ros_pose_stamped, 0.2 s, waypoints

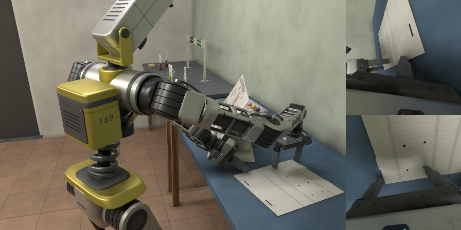R 539 -372 16, -6 3 -100, -94 33 7, 110. L 391 -277 15, 27 -80 -54, -17 51 -84, 0. Base. Camera -473 -721 610, 68 64 -36, 68 -73 -2
right_pose: {position: {x: 0.5394, y: -0.3719, z: 0.0163}, orientation: {x: 0.576, y: -0.817, z: -0.028, w: 0.017}}
right_gripper: {position: 0.1100}
left_pose: {position: {x: 0.3910, y: -0.2770, z: 0.0147}, orientation: {x: -0.143, y: 0.865, z: -0.474, w: 0.078}}
left_gripper: {position: 0.0000}
base: {forward: 0.0000, left: 0.0000, turn_left: 0.000}

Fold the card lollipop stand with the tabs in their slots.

right_pose: {position: {x: 0.5361, y: -0.3710, z: 0.0193}, orientation: {x: 0.572, y: -0.817, z: -0.070, w: -0.015}}
left_pose: {position: {x: 0.3914, y: -0.2762, z: 0.0022}, orientation: {x: -0.146, y: 0.871, z: -0.463, w: 0.078}}
base: {forward: 0.0000, left: -0.0001, turn_left: 0.000}
